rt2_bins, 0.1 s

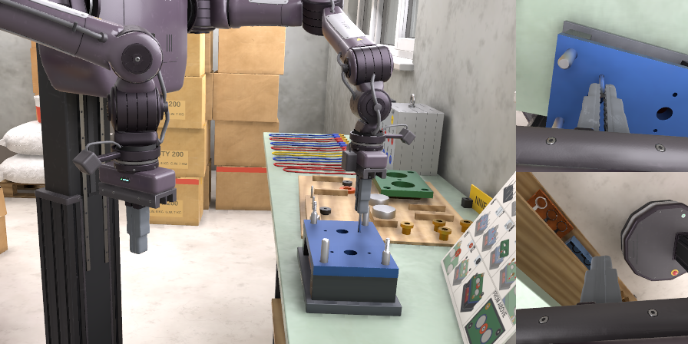R 370 -301 166, 0 0 -100, -100 0 0, 0. L 555 151 144, 0 0 -100, 65 -76 0, 4. Base. Camera 919 -878 491, -50 83 -26, 85 52 3

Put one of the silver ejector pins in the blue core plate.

0 128 128 128 128 128 128 254 128 128 126 128 128 128 254 128 128 128
